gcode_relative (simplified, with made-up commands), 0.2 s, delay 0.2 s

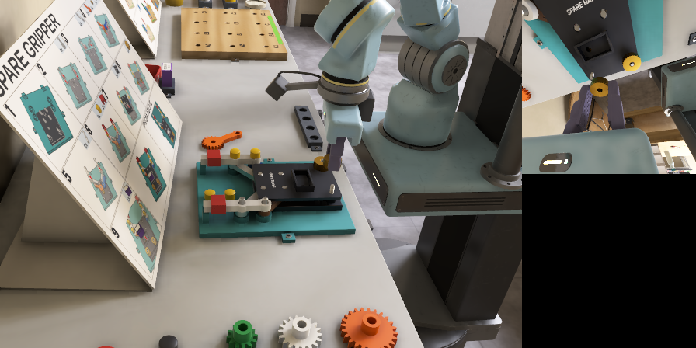R 369 377 936, 0 1 -100, -16 -99 -1, 25. Camera 583 1030 1337, -14 -82 -55, -99 12 7

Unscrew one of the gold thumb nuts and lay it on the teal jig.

G91 G1 X-5.2 Y-20.2 Z-0.2 A0.1 B0.0 C-22.7 S16.7
